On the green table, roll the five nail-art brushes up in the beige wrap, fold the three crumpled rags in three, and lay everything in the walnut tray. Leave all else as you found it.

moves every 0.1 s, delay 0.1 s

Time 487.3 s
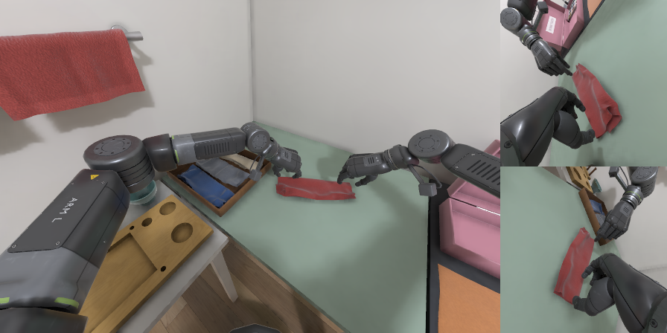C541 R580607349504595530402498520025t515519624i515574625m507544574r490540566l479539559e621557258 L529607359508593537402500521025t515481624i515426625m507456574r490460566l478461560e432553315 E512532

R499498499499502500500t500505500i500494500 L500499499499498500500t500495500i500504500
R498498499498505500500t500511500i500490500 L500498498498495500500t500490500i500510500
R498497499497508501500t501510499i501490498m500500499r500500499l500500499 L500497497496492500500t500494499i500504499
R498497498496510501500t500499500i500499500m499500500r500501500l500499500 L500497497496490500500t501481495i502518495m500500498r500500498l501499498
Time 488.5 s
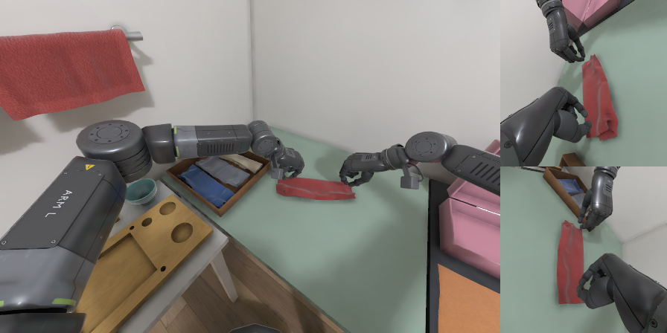C541 R578606347505599512420497560000t516540622i517553622m506544572r490540563l479539557e622552256 L529606356497598519403502476000t516464623i516441624m506456574r490460565l478461559e435545315 E512532

R497498497495518505500m500500502r500500502l500500502 L500498496492481497500e503491499
R497498497495519506500m500500501r500500501l500500501 L499499495492481496500
R497498497496519506500 L500498495493481495500
R497498497496519506500e501492497 L499498494493481495500
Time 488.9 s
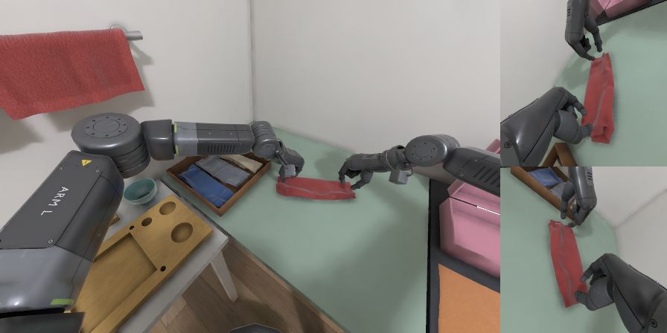C541 R577606346500600505436496577009t515529625i515564625m506544574r490540566l479539559e623551255 L529606354498600509411502455009t515470624i516436625m507456574r490460566l478461559e436542314 E512532

R497499497496519506500 L499499494494481495500
R497499497497519507500 L499499495494481495500
R498500496497519507500 L499501495494481494500
R498500497498518507500 L499500495494481493500
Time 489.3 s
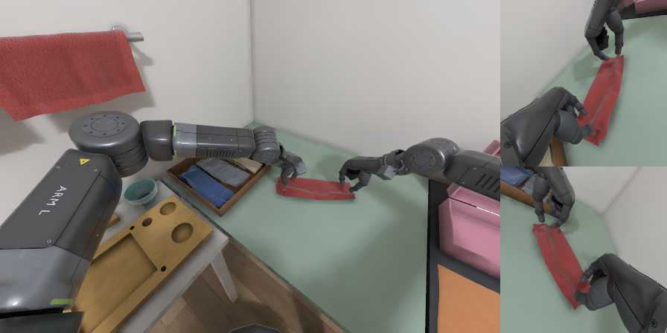C541 R577606345492600501458496590010t515529625i515564625m506544575r490540566l479539560e624548253 L530606352504600501426503433009t515470624i516436625m507456574r490460566l478461559e435541315 E512532

R497500497498518507500 L498500494495481493500
R497501496499517507500 L498500495496482494500e499500500
R498500496499517506500e502496496 L499501495496483494500e500501500
R498500496499516506500e502496496 L499501495497484494500e500503500
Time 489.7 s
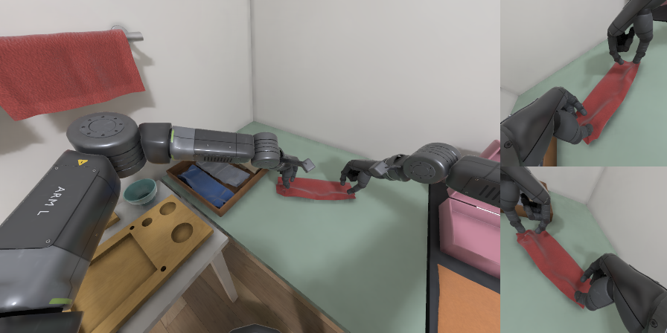C541 R576607344483599502481495598010t515529625i515564625m506544575r490540566l479539560e625548251 L530607350513599496445504417009t515470624i516436625m507456574r490460566l478461559e434541314 E512532

R498500497500515506500e501498497 L499501495497485493500e499506501
R497501496500514506500 L498501495498486494500
R498502496500513505500 L498502495498487494500
R498500497501512504500 L499501495499488495500
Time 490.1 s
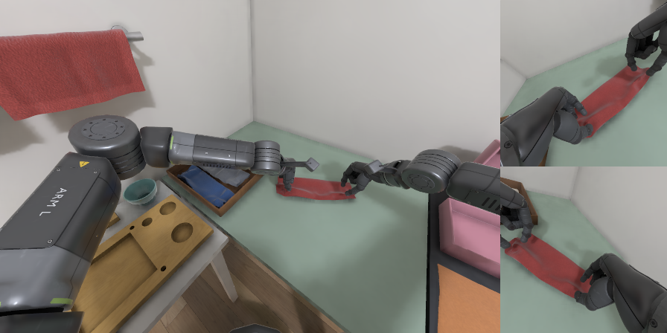C541 R575607343476597505501495600010t515529625i515564625m506544575r490540566l479539560e626547249 L530607348522597496463505407009t515470624i516436625m507456574r490460566l478461559e434543315 E512532

R498501497501511504500 L499501496499489495500
R498500497501510504500 L499500496499490496500
R498500498500507503500 L499500497499493497500
L499500498500496498500
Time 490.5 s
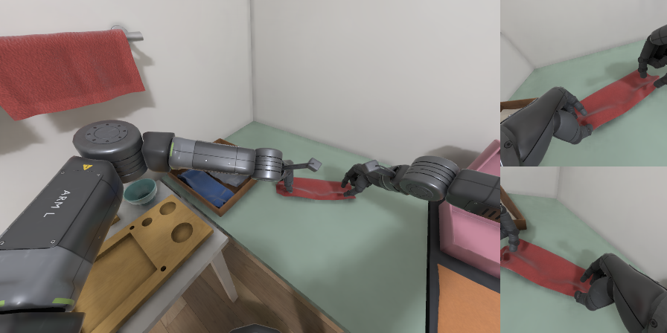C541 R574608342471595510517494598010t515529625i515564625m506544575r490540566l479539560e627549248 L530608347529596499479505402009t515470624i516436625m507456574r490460566l478461559e433546315 E512532

hold
hold
hold
R498513497 L499513498
R497526496 L499525497e504513501
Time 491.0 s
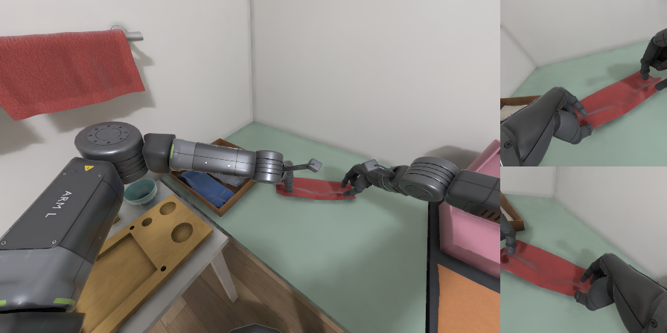C541 R574608342471595510517495598010t515529625i515564625m506544575r490540566l479539560e627549248 L530608347530595499480505402009t515470624i516436625m507456574r490460566l478461559e433546315 E512532

R497525496 L499525497
R498511499 L499510499
R499503499 L499503498
R499502499 L499501499
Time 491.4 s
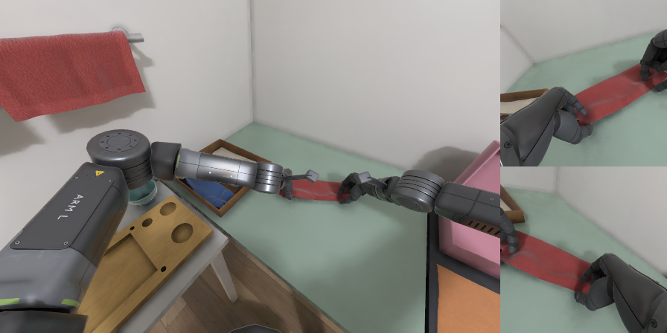C541 R574616341471595510517495598010t515529625i515564625m506544575r490540566l479539560e627552249 L530617347530595499480505402009t515470624i516436625m507456574r490460566l478461559e434550315 E512532

L499501499
L499501500
hold
Rt501500500 Lt499501500
hold
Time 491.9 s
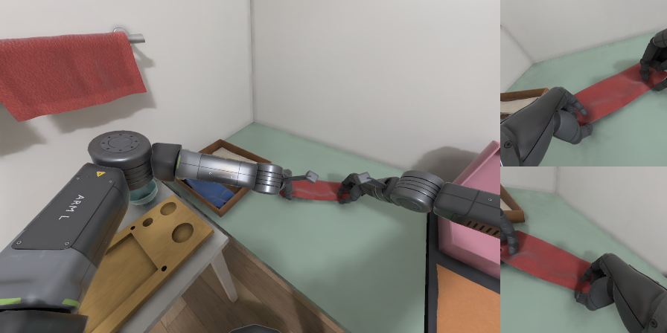C541 R574617342471595510517495598009t515529624i515564625m506544575r490540566l479539560e627553249 L531617347530595499480506402009t515470624i516436625m507456574r490460566l478461559e435551316 E512532

Rt500506500i500496500 Lt500496500i500503500
R499501500t500505500 L499501500
R499501501t500506500i500496500 L499501501i500504500
R500501502t500506500i501495500 L499501502t499495500i500504500
Rt500506500 Lt499495500i500504500
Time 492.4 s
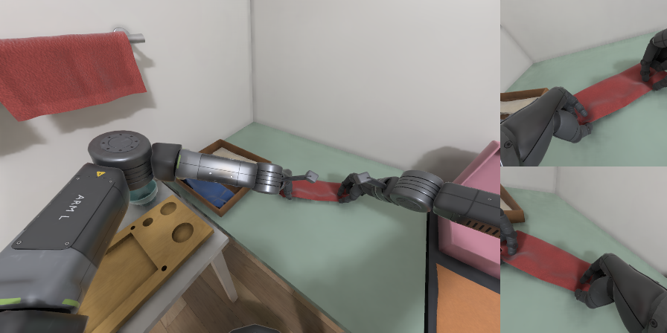C541 R574617342471595510517495598004t515533625i515561625m506544575r490540566l479539560e627553250 L531617347530595499480505402005t516468624i516439625m507456574r490460566l478461559e435551316 E512532

R500501501t499506499i500495500 L499501501t499495500i500504500
R500501501t499507499i500495500 L499501502t499494499i500504500
R500501501t499507499i500494500 Lt499494499i500504500
R500501501i501494499 L499501502t499495500i500505500
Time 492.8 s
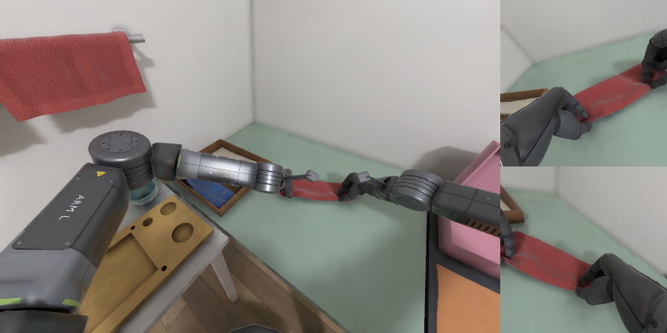C541 R574617343471595510517494598000t515539625i516555626m506544575r490540566l479539560e626553250 L531617348530595499480505402000t516463624i516444625m507456574r490460566l478461559e435551316 E512532

Rt500506500i501493499 Lt499496500i500505500
R500501500i501493498 L499501501t499495500i501506499
R500501501t500506499 L499501502t499492499i501507498
Rt501506498m500500499r500500499 Lt499493499
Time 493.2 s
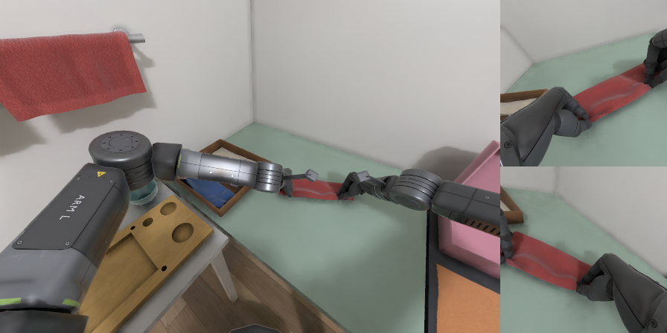C541 R574617343471595511517494598000t515541626i517551626m506544575r490540566l479539560e626553250 L531617348530595499480506402000t516462626i516446626m506456574r490460566l478461559e435551316 E512532

Rt501511496i502491497m500500497r500500498l500500498 Lt500492497i501508498
Rt501514495i502488496r500500497l501500497 Lt500488495i502513496m500500497r500500498l501499498
Rm500500497r500500497 Lt501485494i503515494r500500497
Rm500500497r500500497l501501497 Lm500500497l501500497
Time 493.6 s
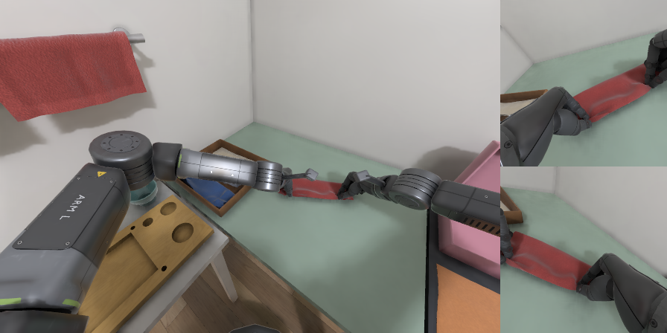C541 R574617344471595510517495598000t515541625i517551625m506544572r490540564l479539558e626553250 L531617349530595499480506402000t516462626i516448626m507456573r490460565l479461558e435551316 E512532

Rm500500497r500500497 Lm500500497r500500497l500500498
Rm500500497r500500497l500500498 Lm500500497r500500497l500500498
Rm500500497r500500497l500500498 Lm500500497r500500497l500500498
Rm500500497l500500498 Li501515495m500500497r500500497l501499498
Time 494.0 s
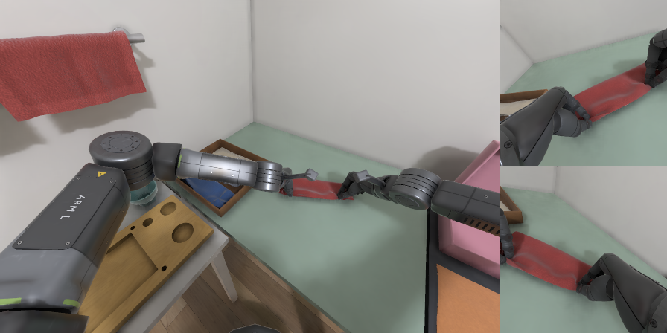C541 R574617344471595510517494598000t515541625i517551625m506544568r490540561l479540555e626553250 L531617349530595499480506402000t517461625i518447626m507456569r490460561l479460556e435551316 E512532

Rm500500497r500501497l500501498 Lm500500497l500499498
Rm500500497l500501498 Lm500500497r500499497l500499498
L499501499m500500497l500500498
Rm500501498r499501499l500501499 Lm500499498l500499498
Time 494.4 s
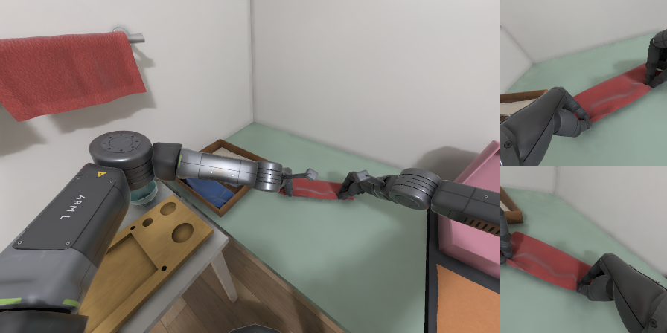C541 R574617344471595510517494598000t515541625i517550625m506544565r491540558l479541552e626553250 L531617349530595499480506402000t516462625i516448626m507456566r490460559l479459553e435551316 E512532

Lm500499498r499499499
R500496499t501507497i501495498m500500502r500500501l500500501 Ll500499499
R500491499t500494499i499508500m500499507r500500504l500499503 Lr500499499
R499490500t500485499i498519501m500499509r500499508l501498507 Lr500498499
R498492500500500500500t500485500i498516500m500500506
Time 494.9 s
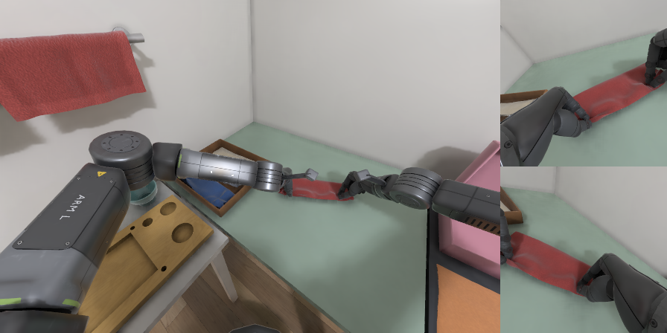C541 R574616343471595510517495598000t514540625i517552625m506544566r490541558l478541553e626552250 L531617349530595499480506402000t516462625i516448626m507455563r490459557l478458551e435551316 E512532

R498495500499500500500t500489500i499511500
R498495501m500500502r500500502l500500502
R498496501499500500500
R497496501499500500500m500500502
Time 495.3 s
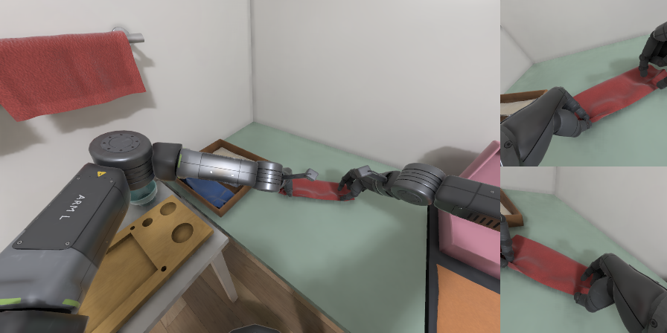C541 R574613344471595509517496598015t515526624i515568626m506544573r490540565l479539559e626551250 L531617349530595499480506402000t516462625i516448626m507455563r490457556l478458551e435551316 E512532

R497495500
R498495500499500500500
R498497500
hold
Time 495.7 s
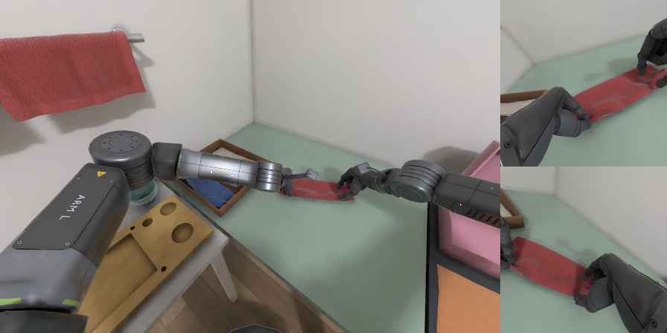C541 R573612344471595508517497598016t515526624i515568626m506544574r490540566l479539560e626550251 L531617348530595499480506402000t516462625i516448626m507455563r490457556l478458551e435551316 E512532

hold
hold
R500502501t500501500i500499500e498499504
R500505503t501506499i501494499m500500499e497499506
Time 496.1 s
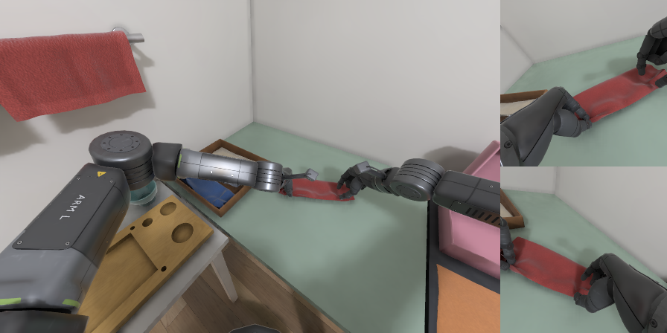C541 R573612344471595508517497598015t515526624i515568626m506544574r490540566l479539560e625550251 L531617348530595499480506402000t516462625i516448626m507455563r490457556l478458551e435551316 E512532

R500507504499500500500t500502500i500498500m499500500
R500507503t501507499i501493499m500500499r500500499l500500499
R500506502t500498500i499501500m500500501r500500501l500499500
R499506500
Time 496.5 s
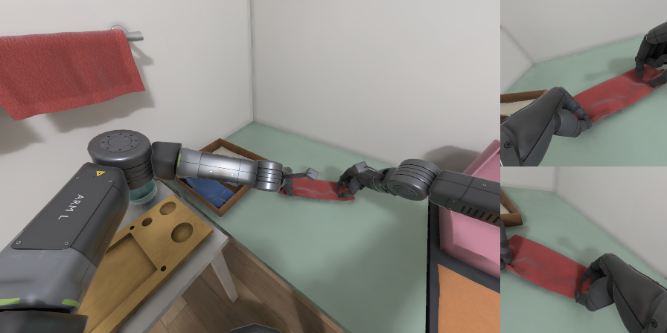C541 R573615345471595507517498598008t515531624i516563625m506544574r490540565l479539559e625550252 L531616348530595499480506402000t516462625i516448626m507455563r490457556l478458551e435551316 E512532

R499504499r500500501l500500501
R499502499
R499501499
Ri500501500
R499501499
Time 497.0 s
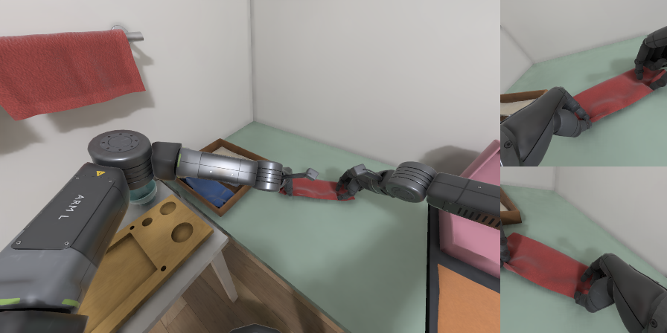C541 R574616346471595507517498598012t515528624i516565625m506544575r490540566l478539560e624551253 L531616348530595499480506402000t516462625i516448626m507455563r490457556l478458551e435551316 E512532

Rt500500501i500502501
Ri500501500
Rt500506499i500494499m500500498r500500498l501500498
Rt501512497i502488497m500500497r500500497
Rt500510497i501490497m500500497r500500497l501500497
R499501500t500507498m500500497r500500497
Rt500504499i500497499m500500497r500500497l501500497
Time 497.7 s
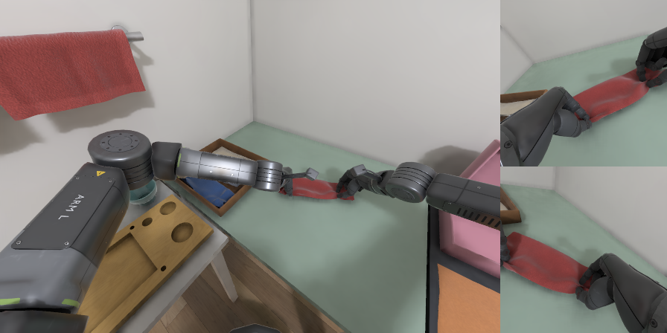C541 R574617345471595507517498598000t516536622i517556623m506544572r490540564l479539557e624551253 L531616348530595499480506402000t516462625i516448626m507455563r490457556l478458551e435551316 E512532

Ri500498500m500500497r500500497
R499499500m500500497r500500497l500500498
R499499501t500504499i500497500m500500497r500500497l500500498
Rm500500497l500500498
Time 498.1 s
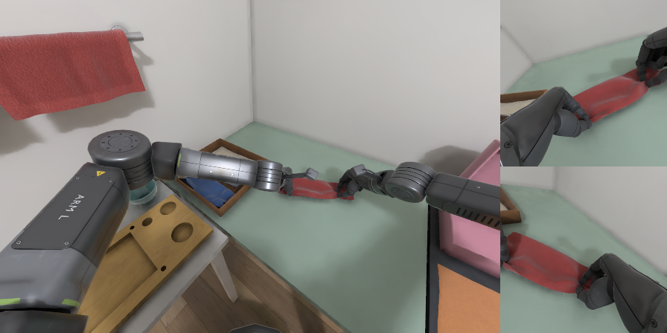C541 R574617346471595507517498598000t516537622i517555623m506544568r490540560l479539554e624551253 L531616348530595499480506402000t516462625i516448626m507455563r490457556l478458551e435551316 E512532

Rt500505499m500500497r500501497l500501498
R499500500i501497499m500500497
Rt500505499i501496499m500500497l500501499
R499500501t500506499m500501498r500501499l500501499
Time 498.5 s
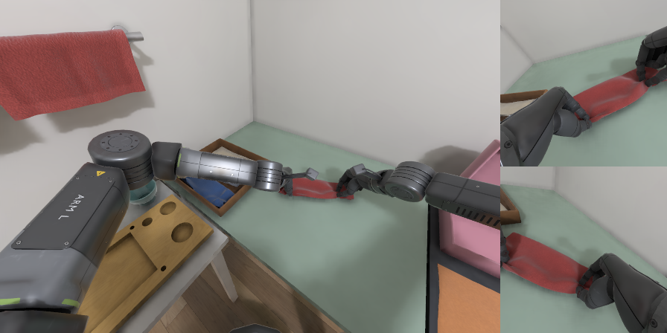C541 R574617346471595507517498598000t516538623i517555623m507544564r490541557l479540552e624551253 L531616348530595499480506402000t516462625i516448626m507455563r490457556l478458551e435551316 E512532

hold
Ri500495498r499502499l500501499
Rt500506498
hold
hold
hold
R500500500
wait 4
Rt501512496i502489496 Lt501478492i504519492
R499499500t501516494i503485494 L499500499t502474490i505523490
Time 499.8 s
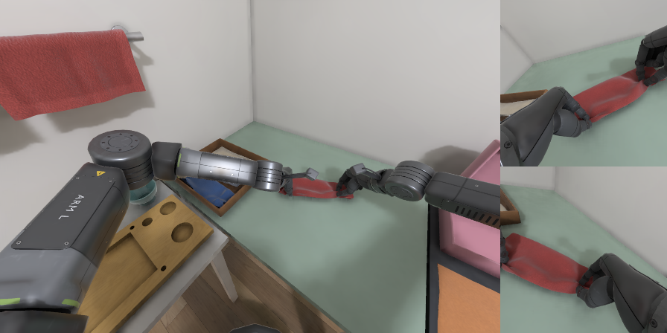C541 R574617347471595507517498598000t516538623i516555624m507545563r490542556l478542551e624551254 L531616348530595499480506402000t516462625i516448626m507455563r490457556l478458551e435551316 E512532

R499498500 L499499499i505524489
R499497500t501516494i502485494 L499497499t502474489
R500495500i502484493 L499495500
R500492500t501517493 L499493501t501477491i504521491
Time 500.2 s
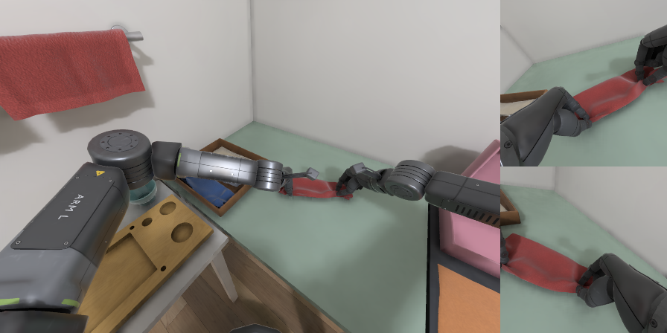C541 R574616346471595507517498598000t516539623i518554624m507545563r490542556l478542551e624551254 L531616348530595499480505402000t516461625i516447626m507455563r490457556l478458551e435550315 E512532

R500489501 L500489503500500500500t501484494i503515494
R500486502 L500486505t500486495i502513495
R500484504 L501484508e502488499
R501483506 L501484509
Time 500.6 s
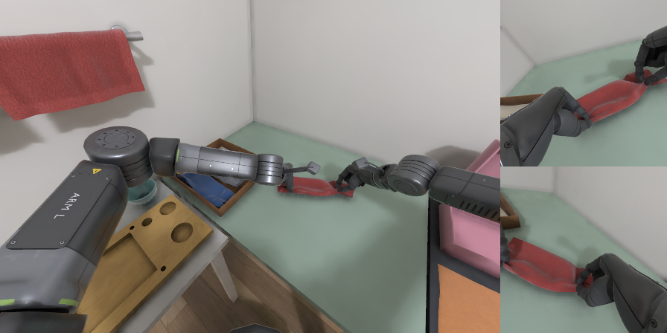C541 R574612347471595507517498598000t517541623i523553624m507545563r490542556l478542551e624550253 L531612350530595499480505402000t516461625i516447626m507455563r490457556l478458551e435549315 E512532

R501483507 L501484511
R501486506 L501486510
R501489504 L501489508
R500492503 L501492505
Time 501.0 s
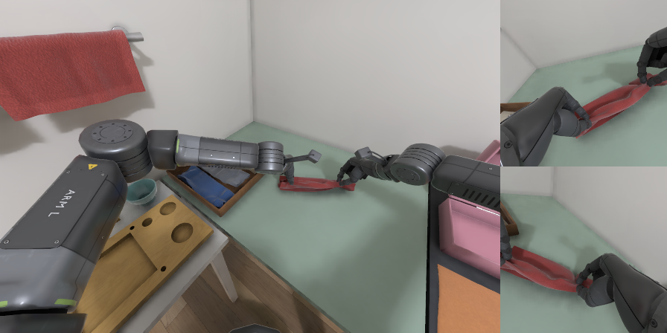C541 R575607350471595507517498598000t517541622i523553624m507545563r490542556l478542551e623548254 L532607354530596499480505402000t516461625i516446626m507455563r490457556l478458551e436545315 E512532

hold
hold
hold
R499500500500501500500 L501496504
R500501501 L503492511499500501500
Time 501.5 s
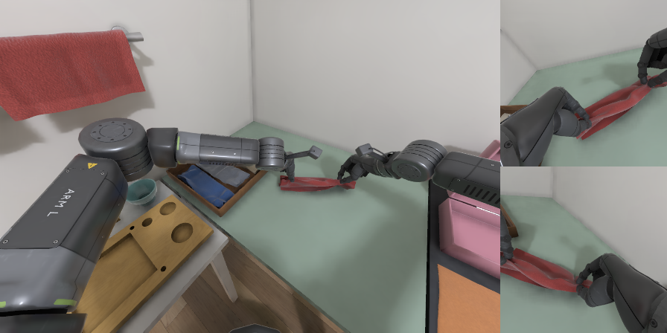C541 R575605351471595507517498598000t516541622i523553624m507545563r490542556l478542551e623547255 L532605355530596499480505402000t516461625i516446626m507455563r490457556l478458551e437544315 E512532

R500502503500501500500 L506488519
R501503504500501500500 L507486524499500502500
R500504505 L509487528499500501500
R500505505500501500500 L510489530499500501500e524500500
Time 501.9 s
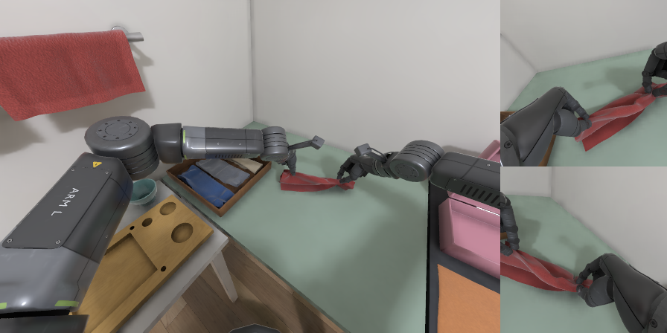C541 R575607352471595507519498598000t516541622i523553624m507545563r490542556l478542551e622548256 L535601363528596497479503402000t516461625i516446626m507455563r490457556l478458551e442543315 E512532

R500505505500501500500 L510494528499500501500e526503500
R500504503 L510496524499500501500e525504499
R500503502500501500500 L508498516499500501500
R499501501 L505498509499500501500
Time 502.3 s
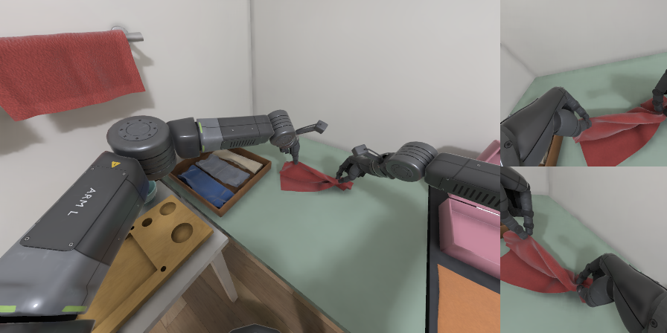C541 R576609354470595507520499598000t516541622i523553624m507545563r490542556l478542551e621549257 L539599373526596495479501402000t516461625i516446626m507455563r490457556l478458551e450544315 E512532

R499500500500501500500
L499499501
hold
hold
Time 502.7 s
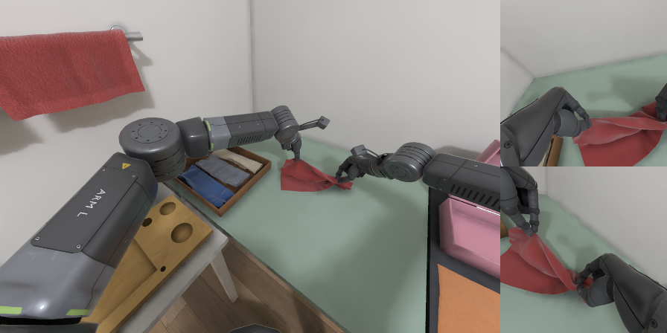C541 R576610354470595508521499598000t516541622i523553624m507545563r490542556l478542551e621549258 L540599375525597494479500402000t516461625i516446626m507455563r490457556l478458551e453545315 E512532

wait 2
Rt501512495i497486493m500500501l500500501
R499498498t500501499i496496497m500499505r500499502l501498502 L499498499501500501500
R498498497t499488502i495509501m500498508r500498505l500499504
R498498497t501483502i497515501m500500506r500498509l501499505e499496501 L499498500
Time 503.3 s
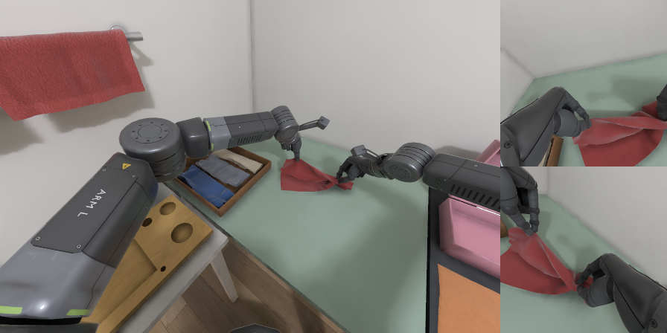C541 R576610354470595508521499598000t514541622i520554624m507545564r490542557l478541552e621549257 L540599375525597495479500402000t516461625i516446626m507455563r490457556l478458551e453545315 E512532

R498498496500500499500t501483502i496517502m500500506l500499504 L500499502
R499496496t500492501i497509501m500500504l500500502 L500498504500500501500
R499494495499500498500r500500502l500500502 L501497507
R501491495499500497500 L501496511
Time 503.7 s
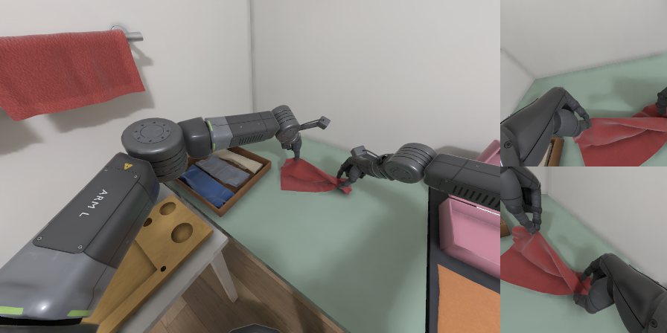C541 R576609353471595507521499598018t515524624i515570626m507544573r490540565l478540557e622547257 L540599377523597495479500402000t516461625i516446626m507455563r490457556l478458551e456545315 E512532

R501487494499500496500i500499500 L501498516
R503485493499500496500l501500501 L501501520500500501500
R504484492498500496500 L501505523
R507486491498500497500 L501508524501500501500
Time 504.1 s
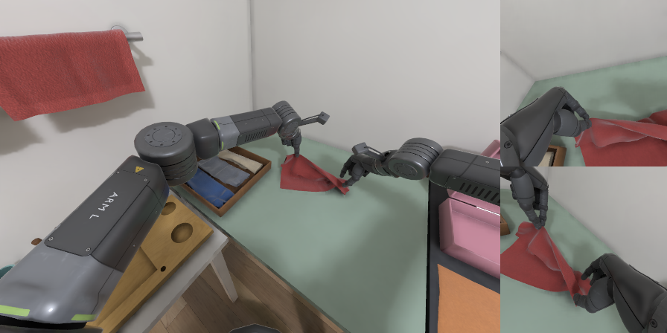C541 R577605351476597506521499598017t515524625i515570626m507543574r490540566l478540559e622544255 L541599384522597495479499402000t516461625i516446626m507455563r490457556l478458551e463549313 E512532

R508489492499500497500l500499501 L500513523
R508493493499500497500 L500516520t501484495i503515495
R507497494499500496500 L499515514t501482493i503518493e555518475
R506500495499500497500 L497510506501499501500t501480492i504520492e545511478
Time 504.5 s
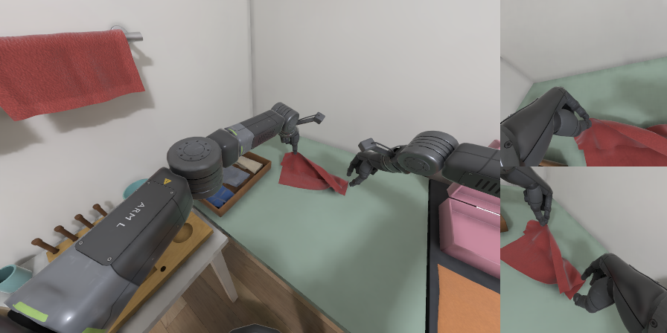C541 R580601348480598505521500598017t515524625i515570626m507543574r490540566l478539559e623543253 L542604392522597495479500402000t516461625i516447626m507455563r490457556l478458551e474554310 E512532

R503501496499500498500 Lt500477491i502522491e524505487
Lt501475490i503523489
Lt501481493i503517493
Lt501486496i502512496
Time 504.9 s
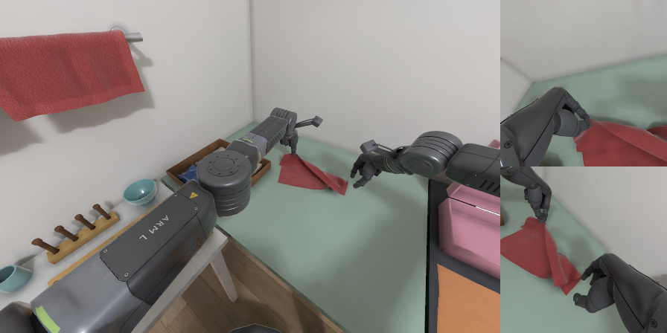C541 R582602347482598503521501598017t515524625i515570626m507543574r490540566l478539560e623543253 L542607394521598496479500402000t515461625i516447626m507455563r490457556l478458551e485557304 E512532

hold
hold
hold
L498498497t501486495e504500498
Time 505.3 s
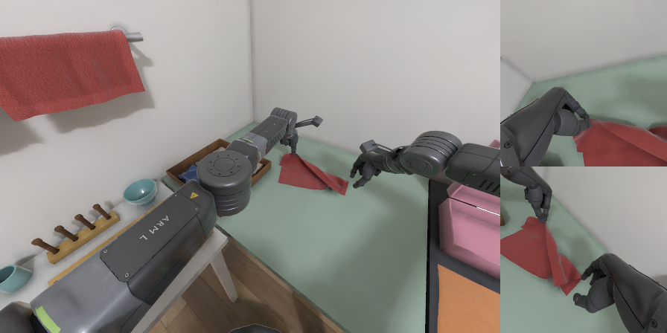C541 R582602347482598503521501598017t515524625i515570626m507543574r490540566l478539560e623543253 L542607394521598496480500402000t515461626i516447626m507455563r490457556l478458551e486557304 E512532

L498498496e507500497
Le506500497
Le502500500
R499499499500500499500 Le500501501
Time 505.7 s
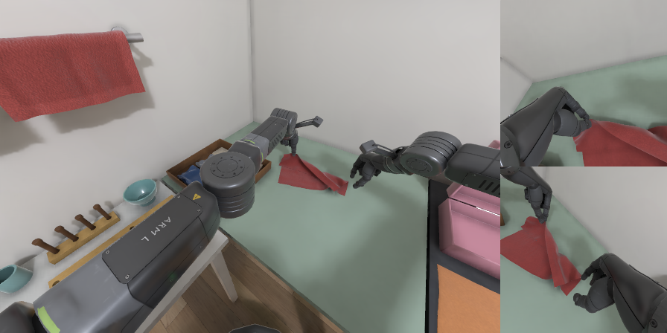C541 R582602347482598503521501598017t515524625i515570626m507543574r490540566l478539560e623543253 L542607394521598496480500402000t515462625i516447626m507455563r490457556l478458551e488557303 E512532

Le500501502
hold
hold
R499499500500501500500t500503500i500497500 L499496498e478500514
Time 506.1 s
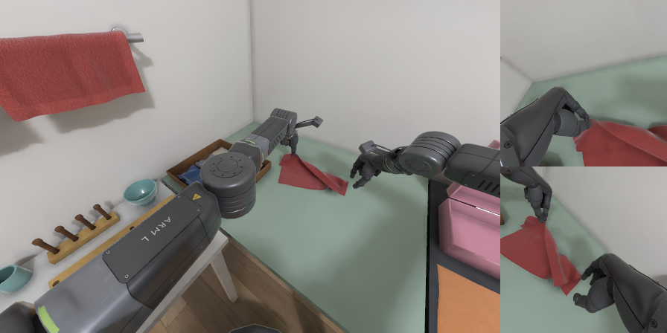C541 R582602347483599503521501598017t515524625i515570626m507543574r490540566l478539560e623543253 L542607394521598496480500402000t515462625i516447626m507455563r490457556l478458551e488557303 E512532

R499499500500502500500t500509498i501491498r500500499l501500499 L497497496t500492497i501506498m500500503r500501502l500501501e459500523
R498500501500503500500t500503500i500497500r501500500l501500500 L494500494t500503499i499495500m500502507r500501504l501502503e460500521
R497500501500504500500r500501500 L495500493t500510499i499486500m500500508r500503507l501502507
R498501500500504500500 Lt500511499i498481500m500500506r500502508l500501504
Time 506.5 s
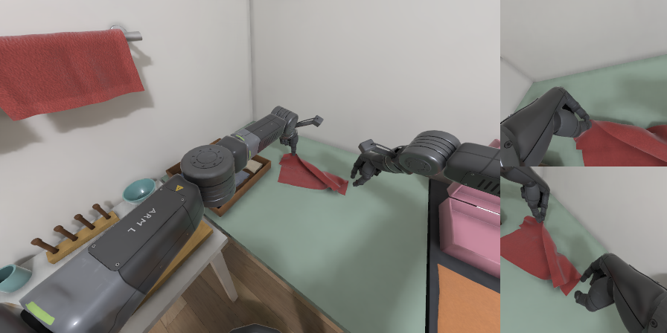C541 R582602347483598503524501597010t515529624i515564625m507543574r490540566l479539559e623543253 L541606393521598496480500402000t515463625i516448626m507457567r490458559l479460553e474556310 E512532

R499502500500505499500 L499497495i499487499m500500505r500501505
R499502501500505499500 L498493494t500504500i500495499m500500502r500500502l500500502
R498502501500505499500 L495488493500501500500m500500502r500500501
R497501501500506500500 L492485490i500501500r500500501
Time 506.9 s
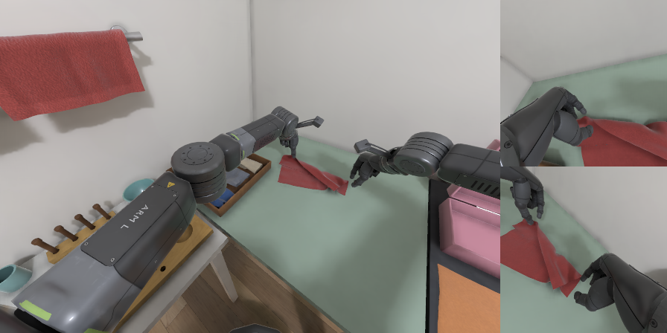C541 R582603348484599504530501596012t515528625i515566626m507543574r490541566l479539560e622543254 L541606392521598496480500402014t515473624i515432626m507456573r490460565l478460557e472555311 E512532

R497501501500506500500r500499500 L491484486500501501500l500500501
R498502501500506500500 L489485481500501501500
R498502501500506499500 L487488478500501502500
R498502501500506499500e494497508 L484492474500501502500
